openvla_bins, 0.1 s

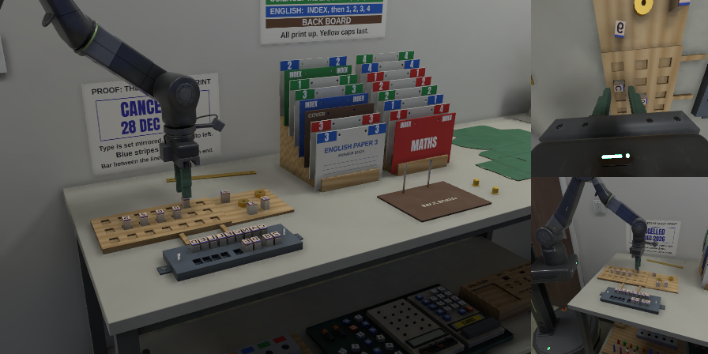R -186 29 1148, 0 93 35, 45 32 -83, 31. Base. Camera 1343, 0 -93 -36

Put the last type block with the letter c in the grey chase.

128 130 129 128 128 128 71 128 128 128
